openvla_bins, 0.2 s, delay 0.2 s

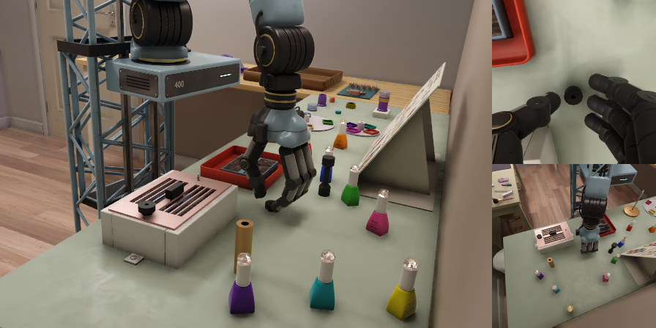R 54 56 876, -5 93 35, 82 24 -52, 35, tips 0 -30 176, 30 27 178, 0 28 178, -30 27 178. Camera 407, 6 -93 -36

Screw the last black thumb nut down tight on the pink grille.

128 130 129 128 128 128 38 128 128 128 128 126 128 128 126 128 128 126 128
